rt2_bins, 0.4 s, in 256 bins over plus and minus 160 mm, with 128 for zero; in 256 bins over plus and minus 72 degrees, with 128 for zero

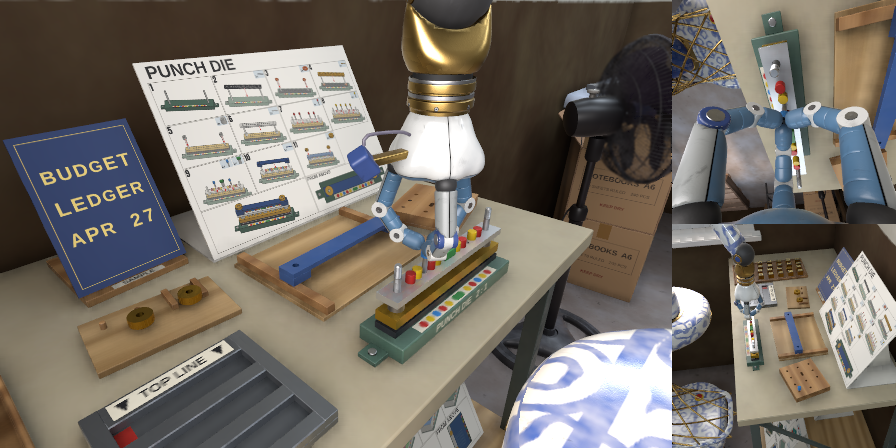R 382 -44 895, 0 0 -100, 78 -62 0, 5, tips 0 -11 133, 9 5 132, -10 5 133. Base. Camera 158 301 1126, 65 -61 -44, -69 -72 -2

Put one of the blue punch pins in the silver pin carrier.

0 128 128 120 128 128 128 255 128 129 128 128 128 128 129 129 128 128 128 128
